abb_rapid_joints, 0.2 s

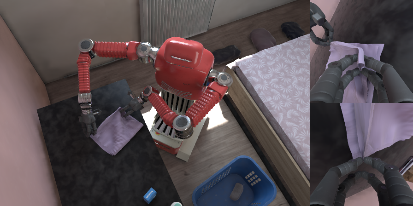R joints 87 76 -84 109 80 -48 -30, 593 -359 780, 52 28 -81, 28 84 47, 0, tips 18 -3 146, 18 12 147, -18 5 148, -18 -5 148. L joints 102 -10 -109 116 -150 73 -47, 377 -243 775, 54 -54 -64, -78 -3 -63, 0, tips 16 4 147, 18 -7 147, -18 -8 148, -18 7 148. Torso joints 268. Camera 992 244 2355, -43 -19 -88, -43 90 2
T_ROB_R: MoveAbsJ [87.4,76.0,-84.2,109.5,79.9,-48.3,-29.8], vmax, fine, tool0;
T_ROB_R: g_MoveTo 0.0;
T_ROB_R: Set_thumb [17.8,-3.1,146.0];
T_ROB_R: Set_index [18.4,12.4,147.2];
T_ROB_R: Set_middle [-18.4,5.1,148.3];
T_ROB_R: Set_ring [-18.4,-5.2,148.1];
T_ROB_L: MoveAbsJ [101.8,-10.3,-108.5,115.9,-150.1,73.5,-46.5], vmax, fine, tool0;
T_ROB_L: g_MoveTo 0.0;
T_ROB_L: Set_thumb [15.7,3.7,147.3];
T_ROB_L: Set_index [18.4,-7.5,147.5];
T_ROB_L: Set_middle [-18.4,-8.2,148.2];
T_ROB_L: Set_ring [-18.4,6.7,148.3];
Set_torso [268.1];

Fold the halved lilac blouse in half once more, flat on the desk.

T_ROB_R: MoveAbsJ [87.2,76.2,-84.2,109.0,80.4,-48.0,-30.7], vmax, fine, tool0;
T_ROB_R: g_MoveTo 0.1;
T_ROB_R: Set_thumb [18.0,7.8,140.8];
T_ROB_R: Set_index [18.4,-6.8,138.9];
T_ROB_R: Set_middle [-18.4,-17.4,136.9];
T_ROB_R: Set_ring [-18.4,16.2,136.7];
T_ROB_L: MoveAbsJ [101.1,-12.3,-108.1,114.6,-149.4,76.6,-44.8], vmax, fine, tool0;
T_ROB_L: Set_thumb [18.3,-24.8,129.1];
T_ROB_L: Set_index [18.4,31.8,120.0];
T_ROB_L: Set_middle [-18.4,32.4,119.6];
T_ROB_L: Set_ring [-18.4,-33.7,118.9];
